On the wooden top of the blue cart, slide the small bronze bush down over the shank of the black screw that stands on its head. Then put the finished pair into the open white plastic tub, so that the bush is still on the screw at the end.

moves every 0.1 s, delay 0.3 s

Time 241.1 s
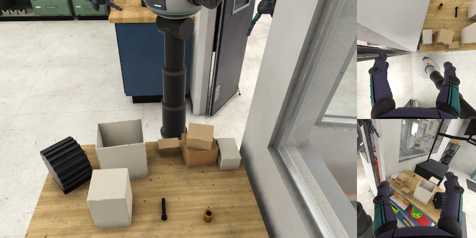C540 R436576492560511421427467440083t500450596i508549597m492549597e408562580 L567581448500591459400502504083t500550596i508451597m492451597e524507462

hold
L497496505502502501500
L491490512504505502500
L486485518506507503500
L483483521507508503500
L482482522507509504500
L482481521507510504500
L478482515507512504500e476505505
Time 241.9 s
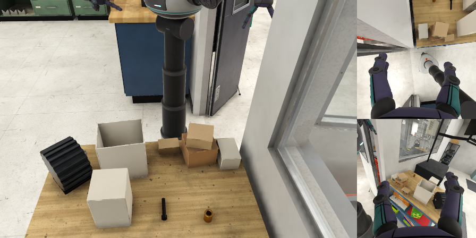C540 R436576492560511421427467440083t500450596i508549597m492549597e408562580 L563576454495594465401499511083t500550596i508451597m492451597e519506464

L471484505507514504500e470509503
L468491488505514504500e470512501
L470499470501513502500e474515497
L474505458498512501500e479516492
L476508454497511501500e483516489
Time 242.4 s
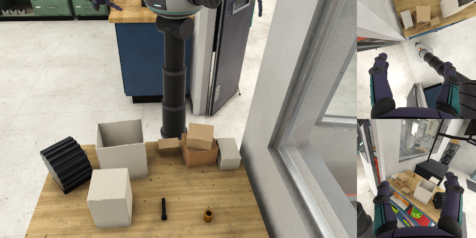C540 R436576492560511421427467440083t500450596i508549597m492549597e408562580 L550567461483596480406490532083t500550596i508451597m492451597e506508468

L476509454496510501500e486516488
L476509454496510501500
L477509454496510501500
L477509454496510501500
L477509453496510501500e496514486
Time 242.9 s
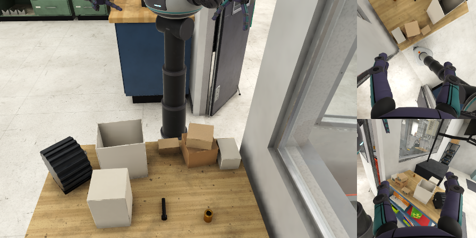C540 R436576491560511421427467440083t500450596i508549597m492549597e408562580 L534571436476595481416490552083t500550596i508451597m492451597e494518463

L476509453496510501500e497515484
L476509454496510501500e500514483
L477508454496510501500e502514483
L477509454496510501500e505514481
L477509454496510501500e507515480
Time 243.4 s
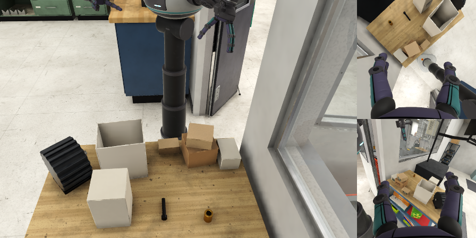C540 R436576491560511421427467440083t500450596i508549597m492549597e408562580 L521576412471593480427492568083t500550596i508451597m492451597e492525455

L477508454496510501500e510516479
L478508455496509501500e512518479
L481507462497508501500
L485505471497507500500
L491503483498504500500
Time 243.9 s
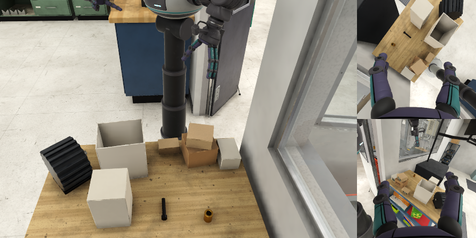C540 R436576491560511421427468440083t500450596i508549597m492549597e408562580 L509581390466592479440495579083t500550596i508451597m492451597e495532447

L496501493
hold
hold
hold
hold
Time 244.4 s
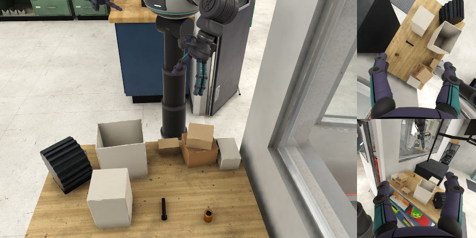C540 R436576491560511421427468440083t500450596i508549597m492549597e408562580 L504583379464591479446497584083t500550596i508451597m492451597e500538440

hold
L500501499499500500500
L499504495496501501500
L497509490493501503500e504501497
L495512485491500504500e507500496
L493514480488499504500e509500495
L490516477485498505500e511500494
L488516476484496506500e513500494
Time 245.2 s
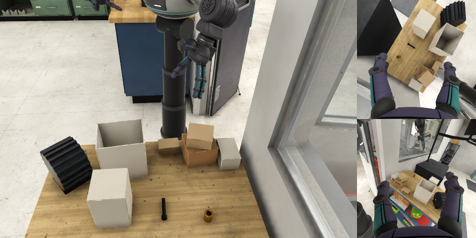C540 R436576491560511421427468440083t500450596i508549597m492549597e408562580 L503585377462589475447501585083t500550596i508451597m492451597e500538439

L487514475483494505500e513501494
L486510476483491504500e513501494
L487507478484487504500e514500495
L488503481487484503500e515499496
L490499485491482502500e516499495
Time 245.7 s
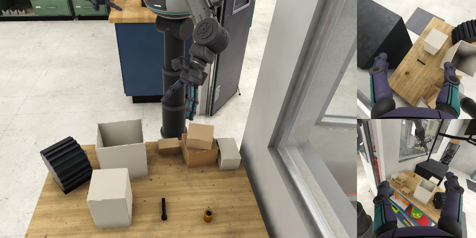C540 R436576491560511421427467440083t500450596i508549597m492549597e408562580 L496593363456573448440519578083t500550596i508451597m492451597e507539435

L493496490495481501500e516499496
L495494496499481500500e515499497
L496492501503483499500e514499498
L496491506507485499500e513499498
L497491509509487499500e512499498
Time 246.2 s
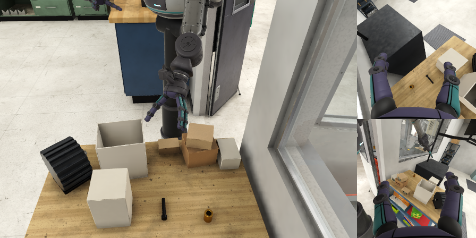C540 R436576491560511421427468440083t500450596i508549597m492549597e408562580 L491593355471561426421528554083t500550596i508451597m492451597e514538433

L499490511509490499500e511498499
L499490511509493499500e510498500
L499491510509495500500e508500499
L500493508507497500500e506500499
L500496505504498500500
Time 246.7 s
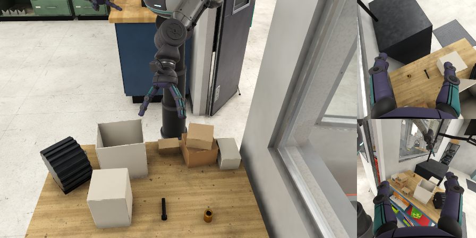C540 R436576491560511421427468440083t500450596i508549597m492549597e408562580 L490588359492571430409524535083t500550596i508451597m492451597e522537432

hold
L500499501
hold
hold
L500500500
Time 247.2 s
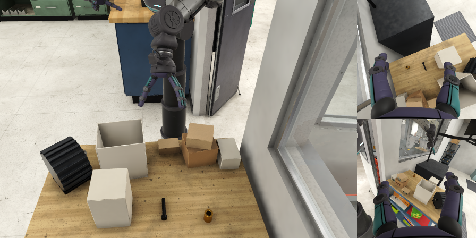C540 R436576491560511421427468440083t500450596i508549597m492549597e408562580 L490586362495576436408522532083t500550596i508451597m492451597e523537432

R500501500 L500501500
R500504500e500505500 L500505500e500506500
R500509500e500510501 L500509500e501510500
R500513500e500515500 L500513500e501514500
R500517500e500517500 L500516500e500517500
R500521500e500520500 L500521501e500520500
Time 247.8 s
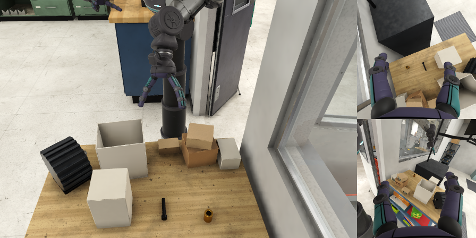C540 R436578491560511421427467440083t500450596i508549597m492549597e408564580 L490588362495576436408522532083t500550596i508451597m492451597e523539432

R501524500e500521500 L500524501e500522500
R501527500e499521499 L500527500e499524499
R500524500e500520499 L500524500e500523499
R500520500e500520500 L500521500e500521500
R500519500e500520500 L501519500e500520500
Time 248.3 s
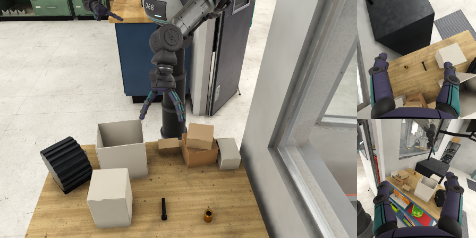C540 R436587491560511421427467440083t500450596i508549597m492549597e408572580 L490597362495576436408522532083t500550596i508451597m492451597e523548432

R500521500e500521500 L501520500e500521500
R500522500e500521500 L500521500e500521500
R500520500e500521500 L500520500e500521500
R500520500e500520500 L500520500e500521500
R500520501e500521500 L500520501e500521500
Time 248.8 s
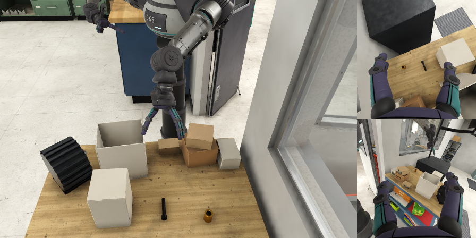C540 R436601491560511421427468440083t500450596i508549597m492549597e407585580 L490610362495576436408522532083t500550596i508451597m492451597e523562432

R500521500e500521500 L500522501e500521500
R501521500e500522500 L500521500e500521500
R501521500e500521500 L500520500e500521500
R500519500e500521501 L500519500e500520500
R500520500e500520500 L501520500e500521500
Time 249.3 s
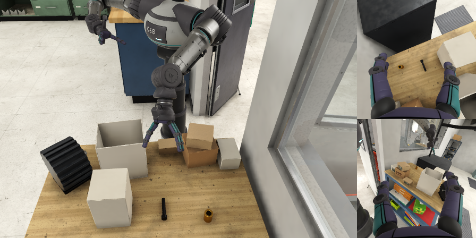C540 R436610492560511421427467440083t500450596i508549597m492549597e408594580 L490620362495576436408522532083t500550596i508451597m492451597e523571432

R500521500e500521500 L501520500e500521500
R500521500e500522500 L500521500e500522500
R500522501e500522500 L500522501e500522500
R500522501e500521500 L500522501e500522500
R500521500e500522500 L500521500e500522500
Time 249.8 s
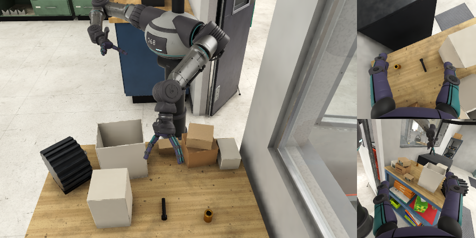C540 R436623491560511421427468440083t500450596i508549597m492549597e407608580 L490633362495576436408522532083t500550596i508451597m492451597e523584432

R500522500e500523500 L500522500e499523500
R500523500e500523500 L500523500e500523500
R500522500e500523500 L500522500e500523500
R501522500e500523500 L500522500e500523500
R501522500e500523500 L500522500e500523500
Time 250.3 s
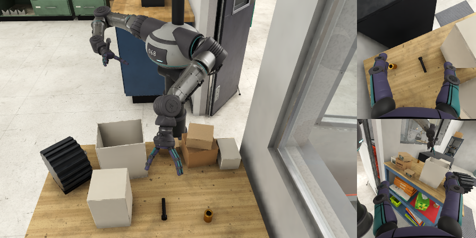C540 R436635492560511421427468440083t500450596i508549597m492549597e408620580 L490645362495576436408522532083t500550596i508451597m492451597e523596432

R500522500e500523500 L500523500e500523500
R500521500e500523500 L501521500e500522500
R500518500e501523501 L501517501e501520501
R500513500e501520501 L500513501e501517501
R500509500e501512501 L500509500e500511500
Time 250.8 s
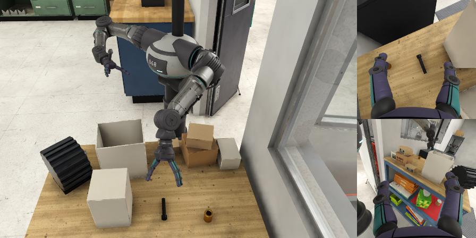C540 R436646492560511421427467440083t500450596i508549597m492549597e408630580 L490655362495576436408522532083t500550596i508451597m492451597e523606432

R500505501e500505500 L500505500
Re500501501 L500502500
hold
hold
hold
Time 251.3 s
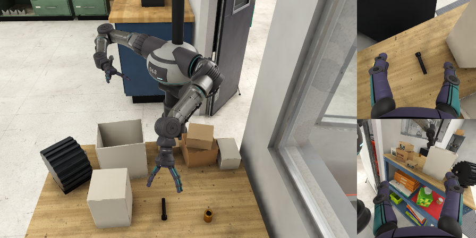C540 R436652492560511421427468440083t500450596i508549597m492549597e408638580 L490662362495576436408522532083t500550596i508451597m492451597e523613432

L499510497502495500500t500496500i500504500m500504500
L499520494504490500500t500493500i500507500m500507500
L499526493504489500500t500490500i500510500m500510500
L499526494503492500500t500490500i500510500m500510500
L500525495501495500500t500491500i500511500m500511500
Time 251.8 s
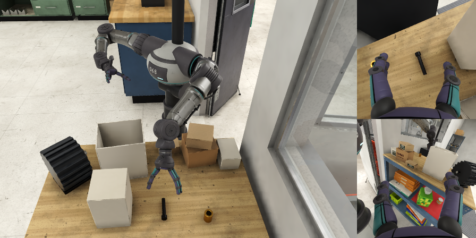C540 R436652492560511421427468440083t500450596i508549597m492549597e408638580 L490666361500578438406521526080t500546596i508455597m492455597e520617431

L500523496t500493500i500511500m500511500
L500520496500499500500t500494500i500511500m500511500
L501517497t500495500i500511500m500511500
L500513499t500494500i500505500m500505500
L500509500t500493500i500505500m500505500
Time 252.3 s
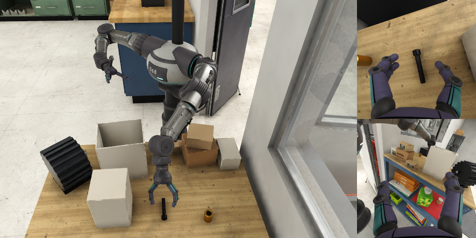C540 R436652492560511421427468440083t500450596i508549597m492549597e408638580 L489679358505580440404520519052t500534596i508471597m492471597e514628430

L500507500t500492500
L500507500t500500499i500503499m500503499
L500504500t500490498i500511498m500511498
Lt500497500i500501500m500501500
Lt500492499i500504499m500504499
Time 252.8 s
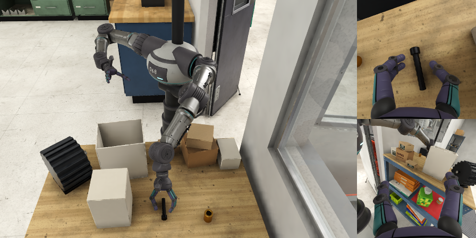C540 R436652492560511421427468440083t500450596i508549597m492549597e408638580 L489684358505580440404520519036t500525596i508478597m492478597e513631429

Lt500501501i500496501m500496501
L500501500t500499500i500501500m500501500
L500504500t500497501i500504501m500504501
L500506500t500495500
L501504500t500495500i500505500m500505500
L502504500t500495500i500506500m500506500
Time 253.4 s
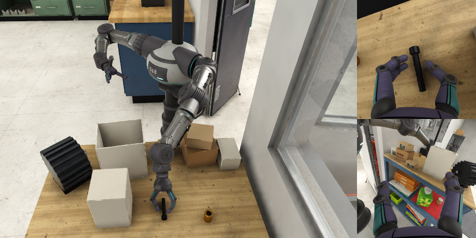C540 R436652492560511421427468440083t500450596i508549597m492549597e408638580 L489685358505580440404520519027t500520596i508481597m492481597e513632429

R501500499 Lt500495500i500506500m500506500
Lt500496500i500505500m500505500
L501503500t500496501i500501500m500506500
Lt500501501m500506500
L501504500t500501500
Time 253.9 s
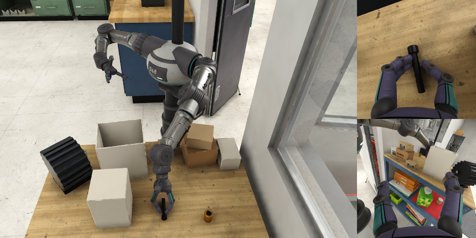C540 R436652492560511421427467440083t500450596i508549597m492549597e408638580 L489686358505580440404520519012t500513596i508489597m492489597e513633429

L501504499m500508499
Lt500499500i500502500m500506499
Lt500493498i500505498m500506497
Lt500488495i500509496m500510495
Lt500485493i500511495m500513494
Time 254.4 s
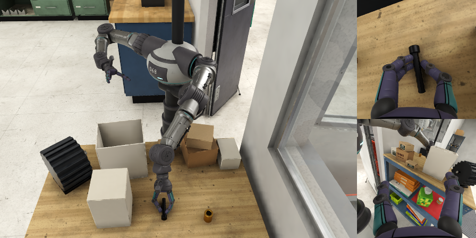C540 R436652492560511421427467440083t500450596i508549597m492549597e408638580 L490686358505579440404521519010t500513596i508489597m492492598e513633429

Lt500488494
Lt500489495
L500501500m500513495
L500497500
L500491500m500515493
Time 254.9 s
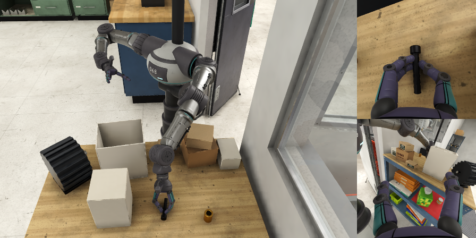C540 R436652492560511421427467440083t500450596i508549597m492549597e408638580 L490686357505579440404521519005t500509595i508492596m492491597e513634429

L500485500t500491496i500507497m500513494
L500482501t500493497i500504498m500511495
L500481500
L500487500t500491496i500505498m500512495
Lt500489495i500506498m500512494
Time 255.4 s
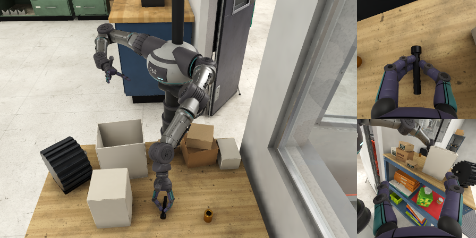C540 R436652492560511421427468440083t500450596i508549597m492549597e408638580 L490683357505580440404520519005t500509595i508493596m492492597e513631429

Lt500488494i500507497m500513493
hold
L500499500500501500500m500513494
L501499500500506495500
L503498501500512489500
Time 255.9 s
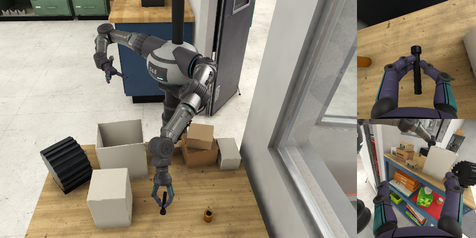C540 R436652492560511421427468440083t500450596i508549597m492549597e408638580 L489677357505580440404520519005t500509595i508493596m492493597e514628429

L505498501499519482500
L506497502499525477500
L506497502499529473500
L506497502500531470500
L506497502500532469500
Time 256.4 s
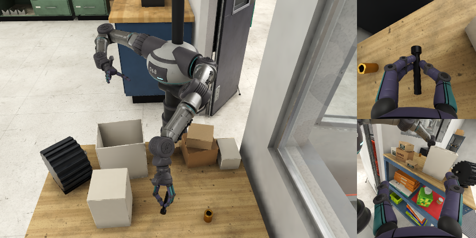C540 R436652492560511421427468440083t500450596i508549597m492549597e408638580 L491677358507578438412534534005t500509595i508493596m492493597e515627430

L507497502501531469500
L508496502502530469500
L507497502502530469500
L507497502502530469500e501491503
L507497503503530468500
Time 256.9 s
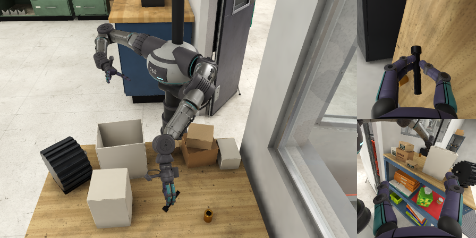C540 R436652492560511421427468440083t500450596i508549597m492549597e408638580 L494675358512572432479569569005t500509595i508493596m492493597e518622430

L508497503503530468500
L508498503503530468500
L508498503504529467500
L507498503504529467500
L507499503504529468500
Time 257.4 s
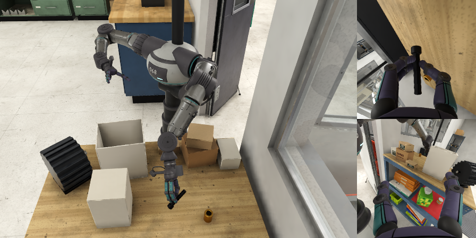C540 R436652492560511421427468440083t500450596i508549597m492549597e408638580 L498674359513568427549559564005t500509595i508493596m492493597e519618431

L508502504504528468500
L507506503504524472500
L506510503504519478500
L503513502502511487500
L501515501
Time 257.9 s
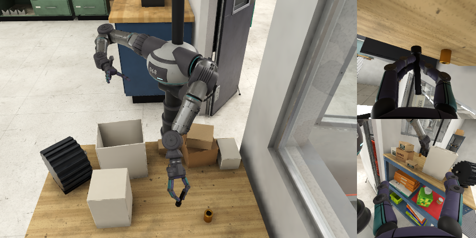C540 R436652492560511421427468440083t500450596i508549597m492549597e408638580 L502674361513564424598505521005t500509595i508493596m492493597e520614432

L500512500
L500509500500500500500
Li500506498m500514493
hold
hold
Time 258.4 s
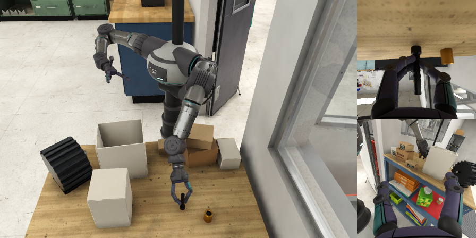C540 R436652492560511421427468440083t500450596i508549597m492549597e408638580 L503680361513563424599489507005t500509595i508493596m492493597e518617432

Lt500494498i500503499m500507497
Lt500501500i500500499m500501500
L500499500i500499500m500499500
hold
Lt500500499i500498500m500499499
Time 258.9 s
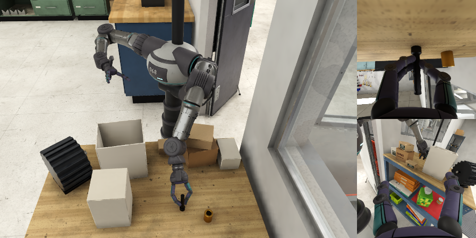C540 R436652492560511421427468440083t500450596i508549597m492549597e408638580 L503681361513563424599488507005t500510596i508493596m492492597e518618431

L500498501t500501500i500498500
L499494508t500505500i500494500m500495499
L498488514t500509501i500490501m500490500
L498480514500499501500t500512501i500488501m500488500
L499475510500497503500t500513500i500487500m500487500
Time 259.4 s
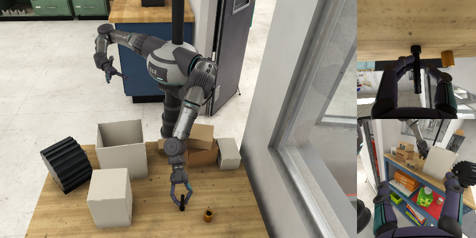C540 R436652492560511421427468440083t500450596i508549597m492549597e408638580 L503681362513563424599489507009t500511595i508492596m492490597e518618431

L503475503500488513500t500510500i500489500m500490500
L507476496499479523500t500505500
L510480493498472530500
L510484492498469533500
L510488492498467534500
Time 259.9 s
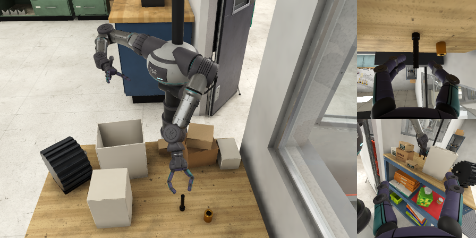C540 R436652492560511421427468440083t500450596i508549597m492549597e408638580 L503671367514564425599497515038t500526596i508477597m492476597e521608435

L510491492498467533500
L511493493498467533500
L511495493498466533500
L511497492498466533500
L510500492497466532500
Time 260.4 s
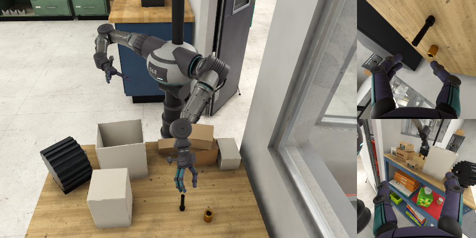C540 R436652492560511421427468440083t500450596i508549597m492549597e408638580 L509663362514572432555551566043t500528596i508473597m492473597e530609434

L511502492497466532500
L511504493498466532500
L511506493498466532500
L512508492498466532500
L512511492498466532500
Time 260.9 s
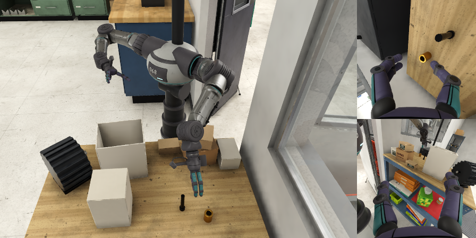C540 R436652492560511421427468440083t500450596i508549597m492549597e408638580 L514663358510577437472563573043t500528596i508473597m492473597e534613433

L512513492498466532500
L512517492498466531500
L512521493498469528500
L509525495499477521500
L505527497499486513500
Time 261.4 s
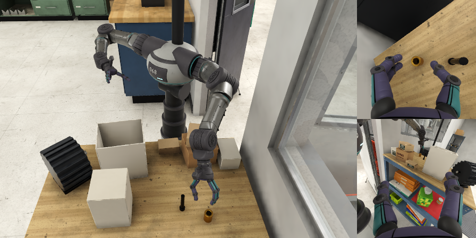C540 R436652492560511421427468440083t500450596i508549597m492549597e408638580 L520667354503580439413531537043t500528596i508473597m492473597e537618431

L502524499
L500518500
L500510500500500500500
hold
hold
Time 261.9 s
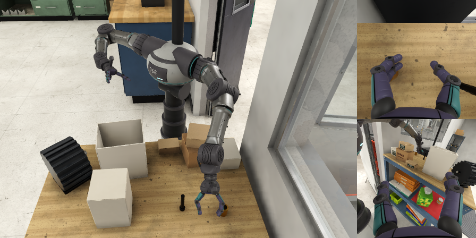C540 R436652492560511421427468440083t500450596i508549597m492549597e408638580 L524680352499579438400500502043t500528596i508473597m492473597e537626429

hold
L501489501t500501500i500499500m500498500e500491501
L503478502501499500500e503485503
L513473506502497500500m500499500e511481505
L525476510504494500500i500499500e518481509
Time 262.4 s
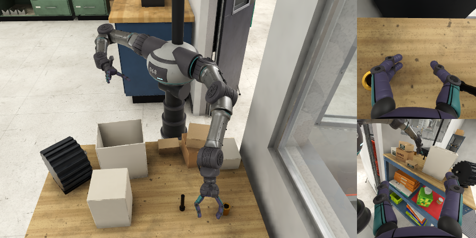C540 R436652492560511421427468440083t500450596i508549597m492549597e408638580 L524682352499579439400500502043t500528596i508473597m492473597e536628428

L531491513504493501500
L530507513504494500500
L519518508503496500500
L507521503
L501519501
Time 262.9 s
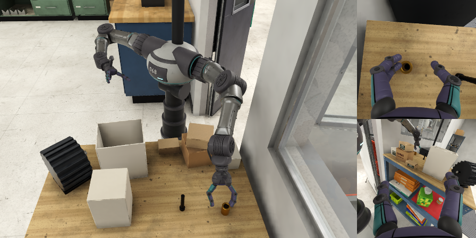C540 R436652492560511421427468440083t500450596i508549597m492549597e408638580 L534674356503582443400499494045t500529596i508472597m492472597e543620432

L500513500
L500507500
hold
hold
hold
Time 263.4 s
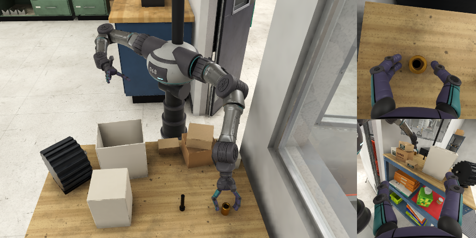C540 R436652492560511421427468440083t500450596i508549597m492549597e408638580 L538683358505583444400500492045t500529596i508472597m492472597e545624431

hold
Lt500498500i500502500m500502500
Lt500495500i500505500m500505500
hold
Lt500495500i500505500m500505500
Lt500495500i500505500m500505500
Lt500495500i500505500m500505500
Lt500495500i500505500m500505500
Lt500495500i500505500m500505500
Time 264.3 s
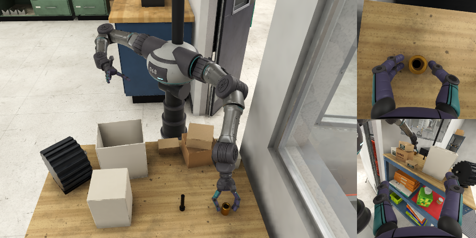C540 R436652492560511421427468440083t500450596i508549597m492549597e408638580 L538683358505583444400500492036t500524596i508476597m492476597e545624431

Lt500494500i500505500m500505500
Lt500494500i500505500m500505500
Lt500499500i500505500m500501500
Lt500498499i500501500m500502499
Lt500493498i500503499m500505499
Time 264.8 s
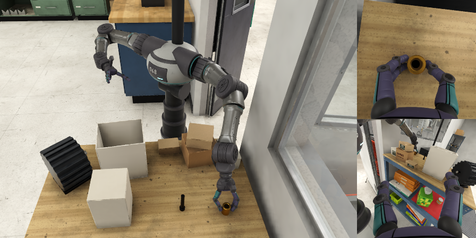C540 R436652492560511421427468440083t500450596i508549597m492549597e408638580 L538683358505583444400500492022t500517596i508483597m492483597e545624431

Lt500488496i500506498m500508498
L500498500t500486495i500508497m500510497
L497487500500502500500
L492475501500504500500i500509497m500511497
L480467502501510500500
